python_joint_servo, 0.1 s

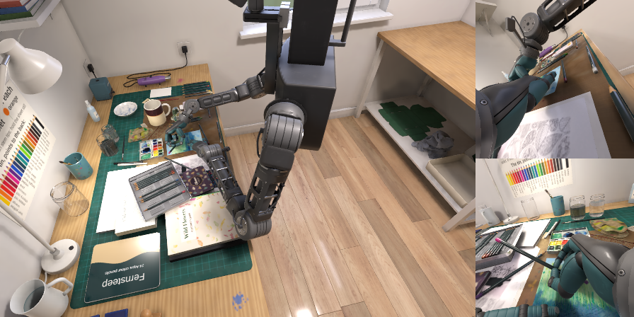R joints 30 24 -43 83 70 -44 18, 559 0 764, -24 67 -70, 95 33 -1, 0, tips 18 37 106, 19 53 108, 7 45 63, -10 43 56. L joints 8 29 -48 115 14 -46 14, 424 -3 726, 19 -18 -97, -71 66 -26, 21, tips 55 -104 75, 24 -134 108, 5 -146 109, -15 -135 107. Torso joints 369. Base. Camera 23 804 1678, 18 -64 -75, -98 -22 -5
right.servo_j([0.519, 0.420, -0.758, 1.452, 1.218, -0.773, 0.320])
right.gripper.move(0.000)
right.move_thumb(0.018, 0.037, 0.106)
right.move_index(0.019, 0.053, 0.108)
right.move_middle(0.007, 0.045, 0.063)
right.move_ring(-0.010, 0.043, 0.056)
left.servo_j([0.136, 0.505, -0.838, 1.999, 0.252, -0.799, 0.239])
left.gripper.move(0.021)
left.move_thumb(0.055, -0.104, 0.075)
left.move_index(0.024, -0.134, 0.108)
left.move_middle(0.005, -0.146, 0.109)
left.move_ring(-0.015, -0.135, 0.107)
torso.move(0.369)
base.move(0.000, 0.000, 0.000)

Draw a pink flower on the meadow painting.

right.servo_j([0.516, 0.417, -0.762, 1.457, 1.209, -0.770, 0.328])
right.move_thumb(0.020, 0.054, 0.095)
right.move_index(0.022, 0.039, 0.099)
left.servo_j([0.149, 0.498, -0.849, 1.982, 0.265, -0.851, 0.237])
left.gripper.move(0.006)
left.move_index(0.024, -0.124, 0.115)
left.move_middle(0.004, -0.144, 0.111)
left.move_ring(-0.015, -0.132, 0.110)
